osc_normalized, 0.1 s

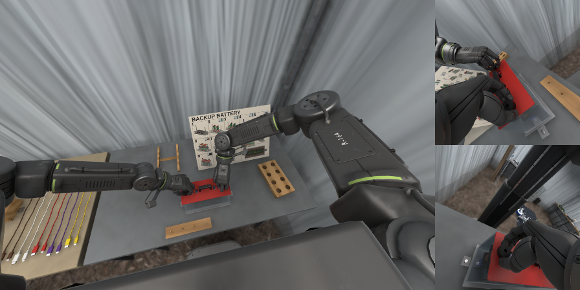R 373 -91 142, 0 0 -100, -94 33 0, 17, tips 9 23 104, 20 53 105, 5 52 104, -8 34 52, -17 33 47. L 368 77 140, -1 0 -100, -5 100 0, 18, tips 14 -24 104, 20 -54 104, 5 -55 105, -9 -34 52, -18 -34 47. Base. Camera 129 -12 752, 59 -12 -80, -19 -98 0

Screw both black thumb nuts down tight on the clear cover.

[-0.005, -0.005, 0.002, 0.002, -0.002, -0.257, 0.94, 0.000, 0.000, 0.000, 0.000, 0.000, 0.000, 0.000, 0.000, 0.000, 0.001, -0.001, -0.006, -0.004, 0.000, -0.009, -0.005, -0.004, 0.004, 0.003, 0.002, -0.245, 0.93, 0.000, 0.000, 0.000, 0.000, 0.000, 0.000, 0.000, 0.000, 0.000, 0.000, 0.000, 0.000, -0.004, 0.000, -0.008, 0.000, 0.000, 0.000]
